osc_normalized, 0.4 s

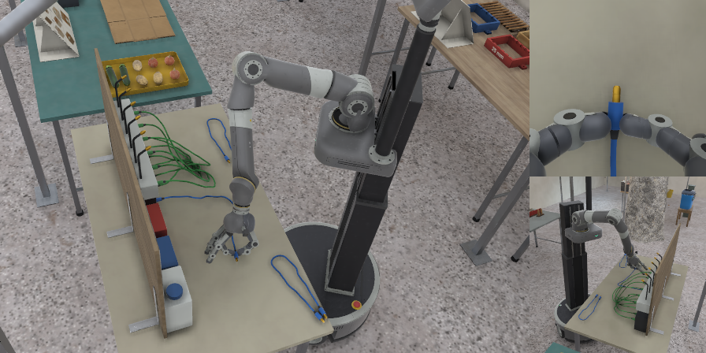R 377 410 846, -2 43 -90, 94 31 13, 7, tips 0 -19 157, 30 97 175, 0 12 160, -30 96 176. Base. Camera 231 1498 2454, 5 -68 -73, -98 -17 9

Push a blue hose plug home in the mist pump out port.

[0.008, 0.026, 0.032, 0.015, -0.014, -0.034, 1.00, 0.000, -0.026, 0.014, 0.000, -0.011, 0.006, 0.000, 0.037, 0.032, 0.000, -0.004, -0.007, 0.000, 0.000, 0.000]
